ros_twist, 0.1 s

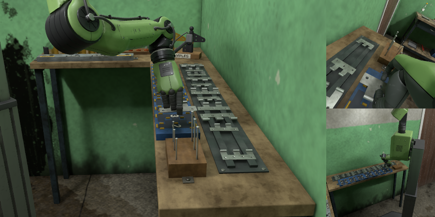R 255 -395 57, 20 -4 -98, -69 -71 -11, 13, tips 17 27 107, 18 65 108, 6 45 65, -10 42 57. Base. Camera -409 -932 406, 69 62 -37, 67 -75 0

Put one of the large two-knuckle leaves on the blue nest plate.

twist: {linear: {x: -0.024, y: -0.015, z: -0.035}, angular: {x: -0.01, y: -0.04, z: -0.09}}
gripper: {position: 0.000}
thumb: {thumb_x: 0.000, thumb_y: 0.000, thumb_z: 0.000}
index: {index_x: 0.000, index_y: 0.000, index_z: 0.000}
middle: {middle_x: 0.000, middle_y: 0.000, middle_z: 0.000}
ring: {ring_x: 0.000, ring_y: 0.000, ring_z: 0.000}
cmd_vel: {linear: {x: 0.000, y: 0.000}, angular: {z: 0.00}}
